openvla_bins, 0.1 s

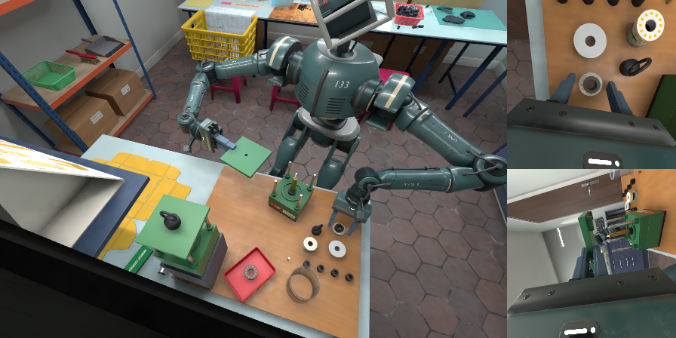R -70 -68 751, 81 47 -34, 0 58 81, 9. L 304 204 800, -18 82 54, -87 -39 31, 58. Base. Camera 816, -1 -59 -81

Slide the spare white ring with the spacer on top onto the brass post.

128 128 128 128 128 128 0 128 129 129 128 128 128 80 128 128 128
